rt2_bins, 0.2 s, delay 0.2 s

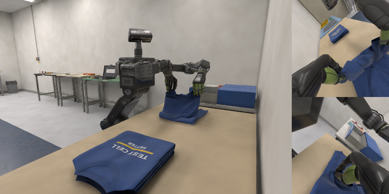R 287 18 989, -2 -1 -100, 0 100 -1, 0, tips 15 35 125, 21 48 125, 8 49 127, -13 47 122, -28 49 109. L 491 23 987, 0 -1 -100, 0 100 -1, 0, tips 15 -37 126, 21 -53 126, 3 -52 126, -13 -47 122, -27 -49 109. Base. Camera 812 -1123 1202, -53 82 -21, 84 54 0

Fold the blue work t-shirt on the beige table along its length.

0 129 143 114 122 129 128 255 128 128 128 128 128 128 128 128 128 128 128 128 128 128 128 129 143 115 123 128 128 255 128 128 128 128 128 128 128 128 128 128 128 128 128 128 128 128 128 128
